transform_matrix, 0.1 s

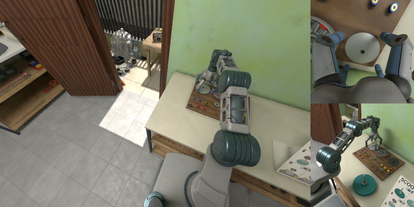R 743 106 851, 0 0 -100, 49 87 0, 130, tips 0 -75 158, 74 0 158, 0 74 158, -75 0 157. Base. Camera 5 193 1542, 51 23 -83, 41 -91 0
matrix: -0.872 0.489 0.000 0.743 0.489 0.872 -0.005 0.106 -0.003 -0.004 -1.000 0.851; gripper: 0.130; thumb: 0.000 -0.075 0.158; index: 0.074 0.000 0.158; middle: 0.000 0.074 0.158; ring: -0.075 0.000 0.157
base: 0.000 0.000 0.000

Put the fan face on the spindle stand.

matrix: -0.872 0.489 0.002 0.742 0.489 0.872 -0.004 0.107 -0.004 -0.003 -1.000 0.835; thumb: 0.000 -0.074 0.158; index: 0.075 0.000 0.158; middle: 0.000 0.075 0.158; ring: -0.075 0.000 0.158
